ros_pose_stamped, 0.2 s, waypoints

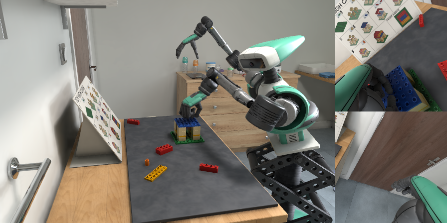R 541 -278 311, 0 -1 -100, 100 0 0, 96, tips 15 -12 123, 21 106 124, 4 106 125, -13 107 122, -28 104 102. L 479 213 97, -1 0 -100, -95 -32 1, 0, tips 18 -38 107, 19 -56 108, 7 -43 73, -10 -40 64, -21 -39 58. Base. Camera 391 1316 513, 16 -93 -32, -99 -17 -1
right_pose: {position: {x: 0.5410, y: -0.2782, z: 0.3115}, orientation: {x: 0.706, y: 0.709, z: -0.002, w: 0.002}}
right_gripper: {position: 0.0960}
right_thumb: {thumb_x: 0.0150, thumb_y: -0.0120, thumb_z: 0.1231}
right_index: {index_x: 0.0211, index_y: 0.1056, index_z: 0.1242}
right_middle: {middle_x: 0.0040, middle_y: 0.1063, middle_z: 0.1253}
right_ring: {ring_x: -0.0125, ring_y: 0.1067, ring_z: 0.1216}
right_little: {little_x: -0.0281, little_y: 0.1044, little_z: 0.1022}
left_pose: {position: {x: 0.4789, y: 0.2127, z: 0.0965}, orientation: {x: 0.813, y: -0.582, z: -0.003, w: 0.002}}
left_gripper: {position: 0.0000}
left_thumb: {thumb_x: 0.0176, thumb_y: -0.0378, thumb_z: 0.1066}
left_index: {index_x: 0.0186, index_y: -0.0562, index_z: 0.1078}
left_middle: {middle_x: 0.0065, middle_y: -0.0428, middle_z: 0.0733}
left_ring: {ring_x: -0.0097, ring_y: -0.0398, ring_z: 0.0642}
left_little: {little_x: -0.0212, little_y: -0.0395, little_z: 0.0582}
base: {forward: 0.0000, left: 0.0000, turn_left: 0.000}

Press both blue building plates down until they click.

right_pose: {position: {x: 0.5408, y: -0.2778, z: 0.3116}, orientation: {x: 0.706, y: 0.709, z: -0.002, w: 0.002}}
right_thumb: {thumb_x: 0.0149, thumb_y: -0.0120, thumb_z: 0.1231}
left_pose: {position: {x: 0.4819, y: 0.2055, z: 0.0881}, orientation: {x: 0.813, y: -0.583, z: -0.001, w: 0.003}}
left_gripper: {position: 0.0003}
left_thumb: {thumb_x: 0.0177, thumb_y: -0.0375, thumb_z: 0.1068}
left_index: {index_x: 0.0184, index_y: -0.0564, index_z: 0.1079}
left_middle: {middle_x: 0.0065, middle_y: -0.0436, middle_z: 0.0742}
left_ring: {ring_x: -0.0098, ring_y: -0.0399, ring_z: 0.0654}
left_little: {little_x: -0.0211, little_y: -0.0395, little_z: 0.0595}
base: {forward: 0.0002, left: 0.0001, turn_left: 0.001}
